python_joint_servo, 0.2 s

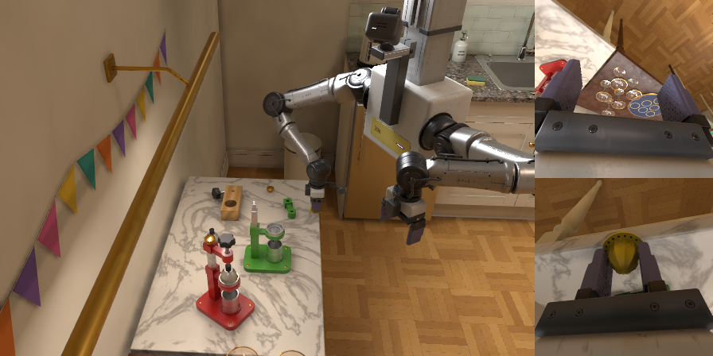R joints 59 49 -124 128 -147 66 -51, 228 -215 806, 0 0 -100, 49 87 0, 34. L joints -14 108 23 122 109 -87 38, 376 410 1227, 0 0 -100, 0 100 0, 94. Torso joints 432. Base. Camera 1107 1126 2057, -36 -74 -57, -90 44 0
right.servo_j([1.033, 0.849, -2.165, 2.240, -2.564, 1.144, -0.884])
right.gripper.move(0.034)
left.servo_j([-0.252, 1.889, 0.401, 2.136, 1.902, -1.517, 0.661])
left.gripper.move(0.094)
torso.move(0.432)
base.move(0.000, 0.000, 0.000)

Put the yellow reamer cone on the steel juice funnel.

right.servo_j([1.069, 0.866, -2.153, 2.293, -2.529, 1.179, -0.890])
right.gripper.move(0.024)
left.servo_j([-0.253, 1.890, 0.401, 2.136, 1.902, -1.516, 0.661])
